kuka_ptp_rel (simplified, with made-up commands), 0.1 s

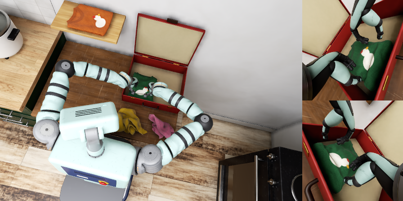R joints 85 66 -81 112 83 -63 69, 517 -155 891, -14 0 -99, 92 37 -13, 29, tips 12 18 104, 17 60 105, 3 60 105. L joints 102 34 -93 96 84 -66 92, 517 -41 891, -13 0 -99, -92 37 12, 29, tips 12 -19 105, 18 -61 105, 3 -60 105. Torso joints 211. Base. Camera -37 -147 2036, 40 -2 -92, 23 -97 12

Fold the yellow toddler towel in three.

R: PTP_REL {A1 0.08, A2 0.07, A3 0.04, A4 0.10, A5 0.13, A6 -0.09, A7 0.03}
R: GRIP(29.2)
L: PTP_REL {A1 0.10, A2 0.07, A3 0.05, A4 0.10, A5 0.14, A6 -0.09, A7 0.02}
L: GRIP(29.0)
